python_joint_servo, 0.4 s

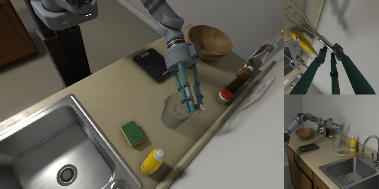R joints -19 5 52 69 -109 45 111, 910 36 266, 84 -43 -33, 49 86 12, 30. Torso joints 837. Camera 938 -274 679, -33 43 -84, 66 74 12
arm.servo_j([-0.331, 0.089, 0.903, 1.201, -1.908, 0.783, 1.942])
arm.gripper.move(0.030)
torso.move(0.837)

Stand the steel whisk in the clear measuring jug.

arm.servo_j([-0.323, 0.073, 0.990, 1.246, -2.065, 0.821, 2.130])
arm.gripper.move(0.000)
